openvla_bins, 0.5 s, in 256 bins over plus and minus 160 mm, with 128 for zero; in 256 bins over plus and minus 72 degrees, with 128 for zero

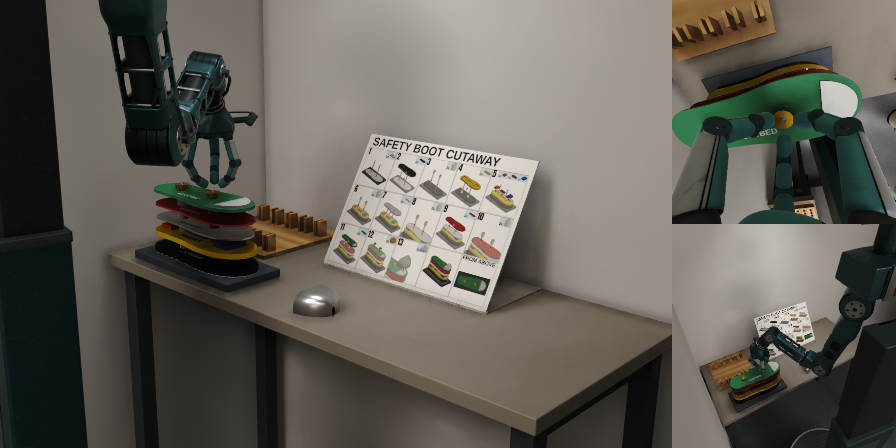R -250 -87 1818, 0 96 27, 4 27 -96, 25, tips 0 -21 149, 18 11 149, -17 10 149. Base. Camera 662, 0 -96 -27

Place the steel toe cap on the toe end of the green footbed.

190 127 102 131 139 126 72 128 124 130 132 131 130 123 131 130 128 128 128
